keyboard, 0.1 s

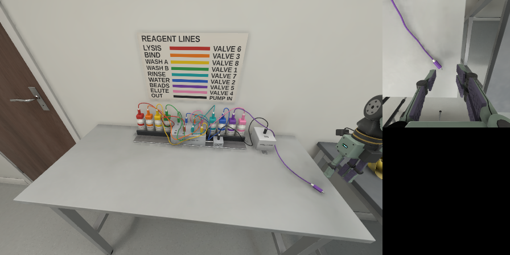R 514 422 312, -1 100 -6, 100 1 -10, 45. Base. Head 6 36. Camera 1364, 0 58 81, 100 0 0

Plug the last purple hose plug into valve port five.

> a8 f3 w2 q7
